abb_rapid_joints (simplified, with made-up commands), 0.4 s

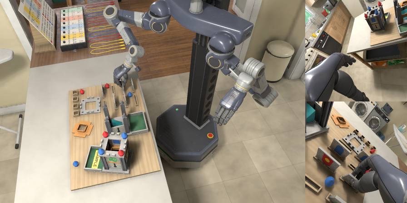R joints 59 86 -114 130 33 -81 104, 393 -219 76, 0 0 -100, 93 -37 0, 2, tips 15 37 124, 21 54 126, 4 54 124, -13 50 123, -28 50 109. L joints -77 -65 146 122 89 -113 4, 275 411 279, 0 0 -100, -100 0 0, 96, tips 15 12 123, 21 -106 124, 4 -106 125, -13 -107 122, -28 -104 102. Torso joints 551. Base. Camera 970 745 1219, -41 -49 -77, -74 67 -3
T_ROB_R: MoveAbsJ [58.8,85.7,-114.0,129.6,33.4,-81.5,104.3], v10, fine, tool0;
T_ROB_R: g_MoveTo 2.1;
T_ROB_R: Set_thumb [15.3,36.9,124.3];
T_ROB_R: Set_index [21.3,54.3,126.0];
T_ROB_R: Set_middle [4.0,53.6,124.4];
T_ROB_R: Set_ring [-13.3,50.4,122.5];
T_ROB_R: Set_little [-27.8,50.3,108.8];
T_ROB_L: MoveAbsJ [-77.1,-65.1,145.9,121.7,89.1,-112.6,4.3], v10, fine, tool0;
T_ROB_L: g_MoveTo 96.0;
T_ROB_L: Set_thumb [15.0,12.0,123.1];
T_ROB_L: Set_index [21.1,-105.7,124.2];
T_ROB_L: Set_middle [4.0,-106.2,125.3];
T_ROB_L: Set_ring [-12.5,-106.9,121.5];
T_ROB_L: Set_little [-28.2,-104.4,102.2];
Set_torso [550.6];
Set_base [0.0,0.0,0.0];

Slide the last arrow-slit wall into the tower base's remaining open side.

T_ROB_R: g_MoveTo 0.0;
T_ROB_R: Set_thumb [16.8,49.9,120.4];
T_ROB_R: Set_index [19.9,45.6,122.2];
T_ROB_R: Set_middle [3.9,51.3,123.5];
T_ROB_R: Set_ring [-12.3,46.4,120.5];
T_ROB_R: Set_little [-27.6,50.1,108.7];
Set_base [0.0,-0.1,0.0];
